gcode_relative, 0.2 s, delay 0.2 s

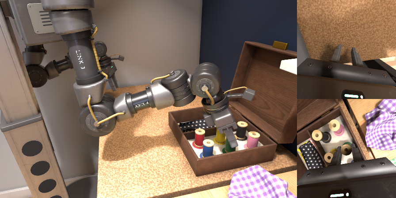R 389 -509 82, 33 -25 -91, -60 -80 0, 29. L 304 127 72, 18 -16 -97, -67 -74 0, 31. Camera -60 -784 461, 47 76 -44, 83 -55 -6

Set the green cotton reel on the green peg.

T1 G91 G1 X0.0 Y0.0 Z0.0 A0.0 B0.0 C0.0 S0.3
